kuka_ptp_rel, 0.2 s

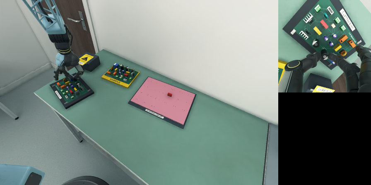R joints 18 47 26 103 -23 35 -71, 724 49 76, 0 10 -100, -2 100 10, 16, tips 0 -21 176, 30 95 176, 0 19 178, -30 95 176. Torso joints 562. Camera 96 -399 674, 66 4 -75, 7 -100 1

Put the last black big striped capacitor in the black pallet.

PTP_REL {A1 -0.57, A2 0.58, A3 -0.39, A4 0.11, A5 -0.34, A6 -0.77, A7 0.55}
GRIP(2.0)
